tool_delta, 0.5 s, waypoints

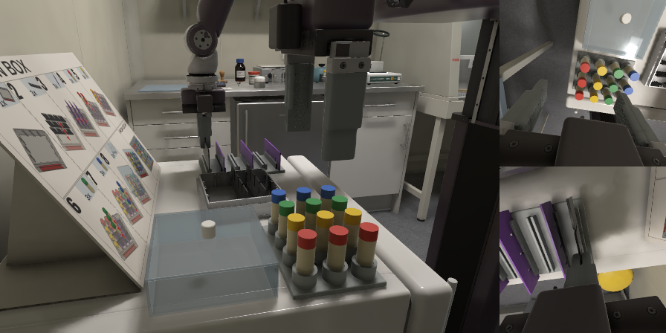R -105 210 744, 0 100 0, -97 0 -23, 1. L 66 80 322, 0 100 0, -20 0 98, 94. Base. Camera 276, 0 34 94, 100 0 0

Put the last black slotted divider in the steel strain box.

R579495458500499499499 L500500500 B500500500
